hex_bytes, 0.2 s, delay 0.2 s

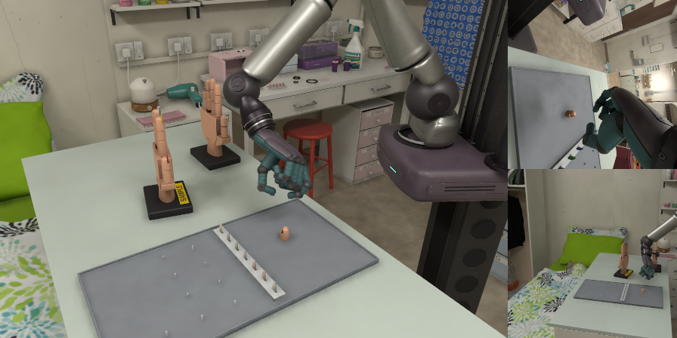R 51 434 703, -16 86 -48, 94 -1 -34, 12, tips 17 28 106, 18 66 107, 7 44 74, -10 41 67, -22 39 60. Base. Camera 528, 0 46 89, 100 0 0

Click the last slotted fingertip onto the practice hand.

83C7FE8677EF7FB7E6DEE800800800800800800800800800800800800800800800800800800
